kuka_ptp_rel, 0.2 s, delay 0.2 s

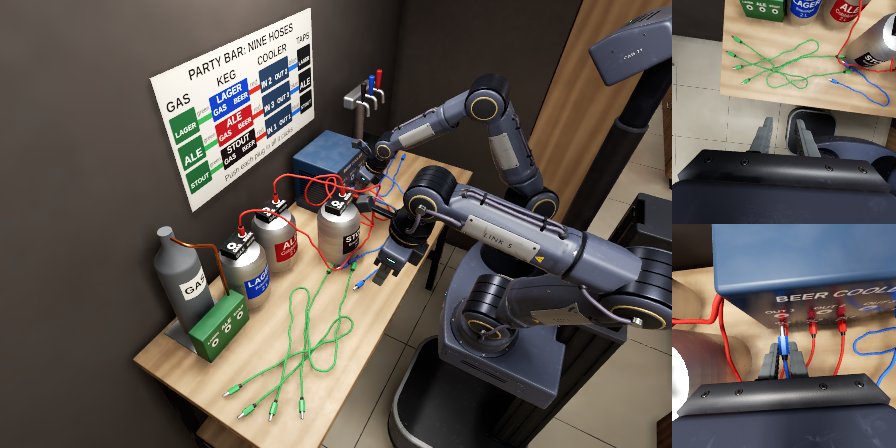R joints -38 43 -40 97 6 24 3, 576 -151 926, 43 -1 -90, -2 -100 0, 14. L joints -3 -27 -2 107 -21 84 0, 276 330 1163, 26 1 -97, 4 -100 0, 31. Torso joints 499. Base. Camera 106 814 1759, 36 -64 -68, -86 -50 1

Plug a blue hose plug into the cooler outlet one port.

R: PTP_REL {A1 0.64, A2 0.54, A3 0.34, A4 -1.20, A5 0.12, A6 0.52, A7 -0.14}
R: GRIP(0.2)
